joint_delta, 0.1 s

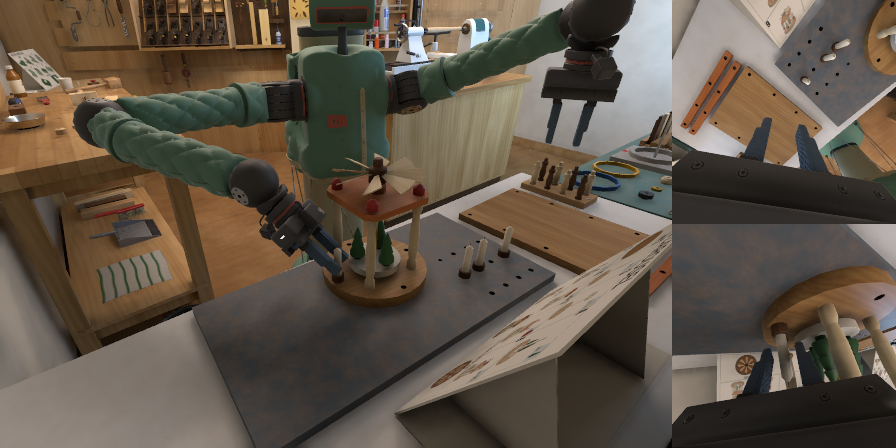R joints 99 57 -101 105 -74 38 -17, 847 -202 882, 39 63 -66, -85 53 0, 31. L joints 126 42 -113 91 116 -91 6, 817 248 1070, 0 0 -100, -63 -78 0, 35. Torso joints 472. Camera 1395 -320 1287, -85 18 -50, 22 98 -2

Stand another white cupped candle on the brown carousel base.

R524521495508523522485500 L483510513522485550481500 T498
